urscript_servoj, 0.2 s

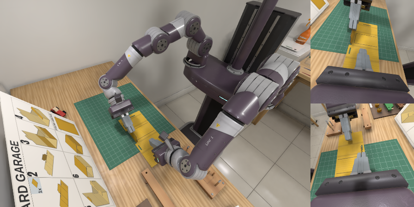R joints 11 46 49 35 -121 -72 -127, 567 -99 51, 8 82 -57, 100 -9 0, 1. L joints 0 55 25 61 -116 -68 -137, 533 3 43, -8 -84 -54, -100 9 0, 0. Torso joints 644. Base. Camera 791 235 621, -51 -48 -71, -74 67 8
servoj([0.1868, 0.8056, 0.8511, 0.6137, -2.1104, -1.2547, -2.2093]) # right
rq_move(252) # right
servoj([-0.0003, 0.9515, 0.4362, 1.0665, -2.0204, -1.1886, -2.3927]) # left
rq_move(255) # left
set_torso([0.644])
set_base([0.000, 0.000, 0.0000])

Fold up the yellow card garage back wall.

servoj([0.1840, 0.8335, 0.8436, 0.6025, -2.1121, -1.2507, -2.2072]) # right
rq_move(255) # right
servoj([0.0809, 1.0834, 0.3504, 0.9285, -2.0942, -1.2901, -2.3302]) # left
rq_move(254) # left
set_torso([0.643])
set_base([0.000, 0.000, -0.0002])
